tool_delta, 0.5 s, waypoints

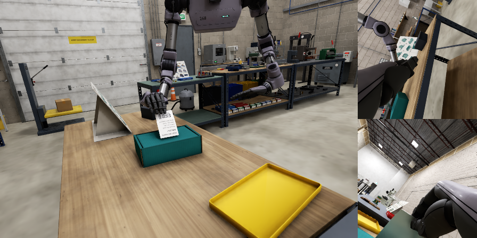R -80 211 786, 28 53 -80, 18 -85 -50, 0, tips 15 44 123, 21 52 126, 5 54 125, -11 50 120, -28 49 110. L 379 300 1105, -39 81 -44, 91 29 -28, 30, tips 55 -104 74, 30 -143 97, 5 -153 102, -20 -144 98, -44 -122 85. Base. Camera 378, -2 30 95, 100 7 0

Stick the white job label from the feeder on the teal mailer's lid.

R495508515500503498501t506528485i498479489m500489494r500500500l499501500 L501500500500500500499t500500500i500501501m500501500r500500499l500500500 B500500500
